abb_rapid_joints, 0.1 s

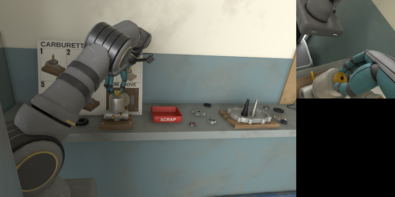R joints 47 45 37 57 2 111 -131, 448 -147 137, -1 1 -100, -49 87 1, 20, tips 13 23 104, 20 56 105, 5 55 105. Torso joints 485. Base. Camera -227 -163 376, 92 -14 -36, -13 -99 6
MoveAbsJ [46.5,45.3,37.1,56.7,1.8,111.1,-131.2], vmax, fine, tool0;
g_MoveTo 19.8;
Set_thumb [12.6,23.1,104.3];
Set_index [20.1,55.6,104.8];
Set_middle [5.4,55.4,104.9];
Set_torso [485.2];
Set_base [0.0,0.0,0.0];

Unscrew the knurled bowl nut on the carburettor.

MoveAbsJ [49.2,42.4,36.6,61.0,5.6,106.1,-125.4], vmax, fine, tool0;
g_MoveTo 20.1;
Set_thumb [12.6,22.0,104.3];
Set_index [19.0,56.1,104.7];
Set_middle [5.4,55.9,104.2];
Set_base [-0.1,-0.1,0.0];
